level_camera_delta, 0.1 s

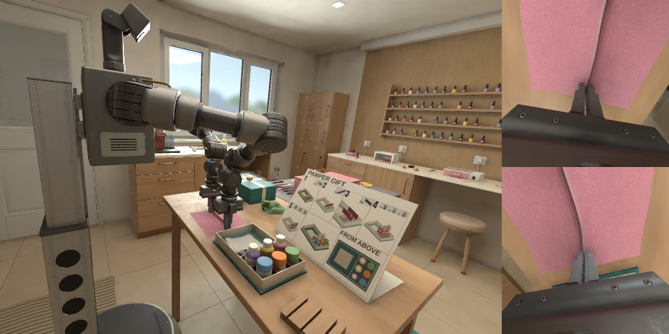R -61 453 845, 0 100 0, 85 0 52, 2. L -153 452 998, 1 100 -1, -85 0 -52, 5. Base. Camera 466, 2 22 97, 100 -8 0

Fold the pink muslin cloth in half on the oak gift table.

R500503500500500500498 L500501500500500500495 B500500500
